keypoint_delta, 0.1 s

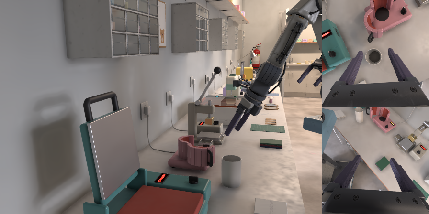R 698 168 1399, -69 68 -26, -42 -9 90, 80. L 258 295 1041, -37 87 33, 67 0 74, 67. Camera 501, 0 19 98, 100 2 0

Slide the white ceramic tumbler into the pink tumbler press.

R500500500 L502552489502500509491500483
